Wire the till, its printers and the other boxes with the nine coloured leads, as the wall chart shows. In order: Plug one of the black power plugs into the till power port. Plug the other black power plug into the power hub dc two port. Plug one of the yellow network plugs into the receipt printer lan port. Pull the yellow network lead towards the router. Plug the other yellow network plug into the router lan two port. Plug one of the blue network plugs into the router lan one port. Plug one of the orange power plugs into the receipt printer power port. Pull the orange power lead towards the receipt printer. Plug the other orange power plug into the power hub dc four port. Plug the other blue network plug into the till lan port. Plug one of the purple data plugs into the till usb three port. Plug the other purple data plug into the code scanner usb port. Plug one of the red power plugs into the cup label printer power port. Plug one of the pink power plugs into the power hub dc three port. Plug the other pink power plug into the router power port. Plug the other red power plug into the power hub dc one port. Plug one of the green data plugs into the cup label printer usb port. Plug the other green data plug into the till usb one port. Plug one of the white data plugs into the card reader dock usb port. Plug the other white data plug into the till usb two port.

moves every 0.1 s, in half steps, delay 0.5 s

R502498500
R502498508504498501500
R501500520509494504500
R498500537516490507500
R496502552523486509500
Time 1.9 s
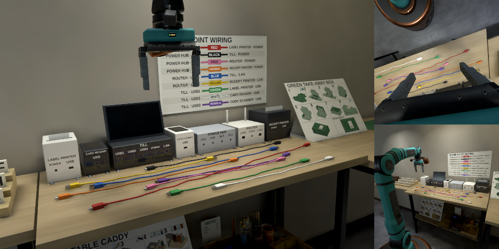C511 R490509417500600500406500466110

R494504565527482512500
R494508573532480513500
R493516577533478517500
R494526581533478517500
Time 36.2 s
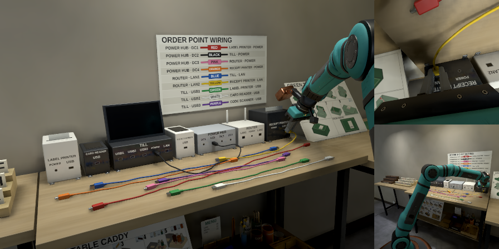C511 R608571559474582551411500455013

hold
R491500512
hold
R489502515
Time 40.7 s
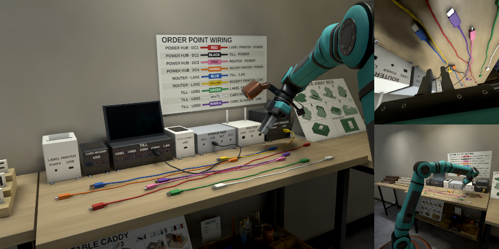C511 R566561513444582488522500402020

hold
hold
hold
R490506490504500493492
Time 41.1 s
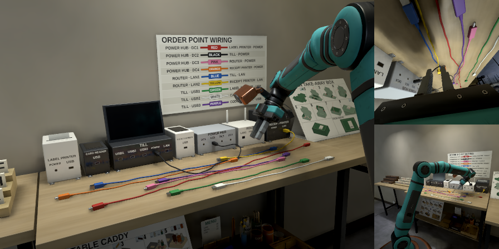C511 R558565507448582476542501409020

R480514484509500484500
R470524476513500475500
R469532474515500468500
R475540479517500465500
R484548485517500465500
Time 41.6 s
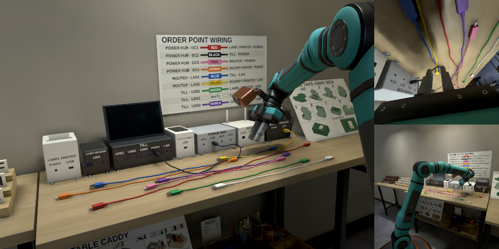C511 R557566506449582474545500411020

R492548494516500470500
R499544496513500476500
R501532498
R501522498504500493500
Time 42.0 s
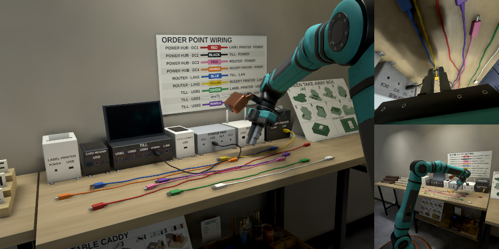C511 R553570502460589480545500411012

hold
hold
hold
R498498499500500500487
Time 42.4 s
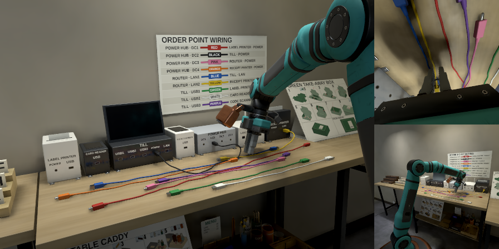C511 R552578501475596487545500411012

hold
hold
hold
hold
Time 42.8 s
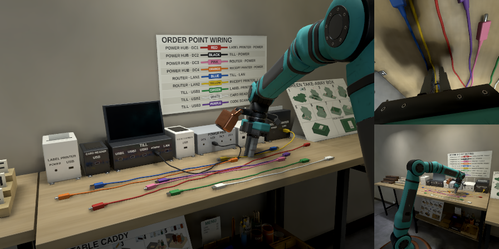C511 R552580501477597488545500411012

hold
R513494501
R528490506
R552486513
R570486519
R586488525
R595490529
